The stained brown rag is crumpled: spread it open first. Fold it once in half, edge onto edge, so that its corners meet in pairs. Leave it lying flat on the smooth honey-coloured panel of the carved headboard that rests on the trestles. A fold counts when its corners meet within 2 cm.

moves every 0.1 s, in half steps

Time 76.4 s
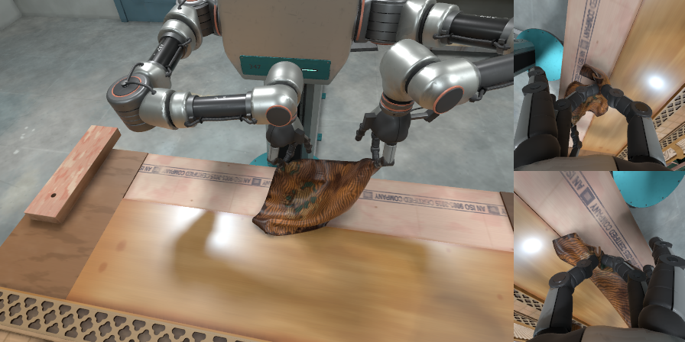C549 R503654397500600500568500573001t500491645i523578645m500509647r477578645e420608402 L556637379500600500502500400001t500511644i523415643m500493646r477423645e637584396

R433418516500462500500 L477460521500516500500
R431420516502462502500e435428526 L475462525500516500500
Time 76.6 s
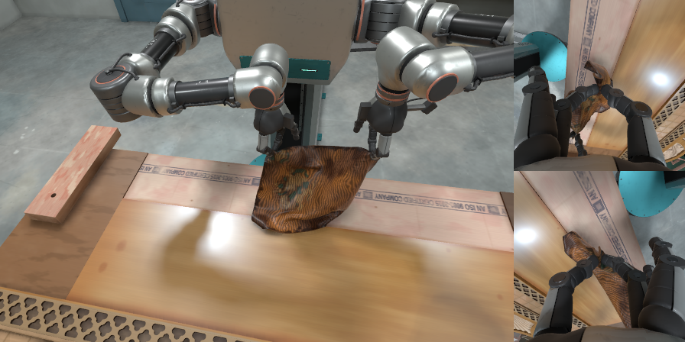C549 R495645399501600499557500582001t500491645i523578645m500509647r477578645e413602404 L553633381500600500496500400001t500511644i523415643m500493646r477423645e635582395

R431420516502464502500e436416532 L475460525500516500500
R431420518502464502500e436424538 L475462523500514500500
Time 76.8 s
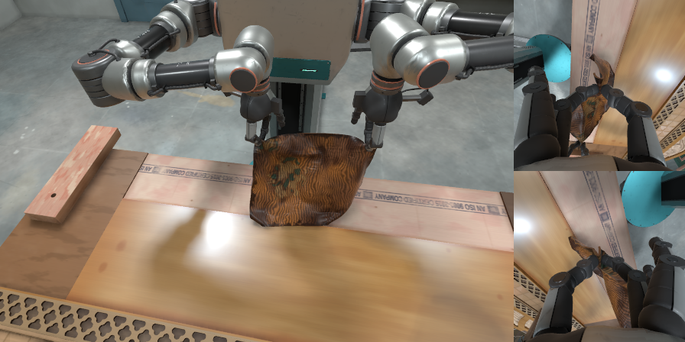C549 R488637400500600499545500589001t500491645i523578645m500509647r477578645e406593408 L551629384500600500490500400001t500511644i523415643m500493646r477423645e633579394

R433424516502464502500e438428544 L475464523500514500500
R441432514500468500500e448442543 L479466521502514500500
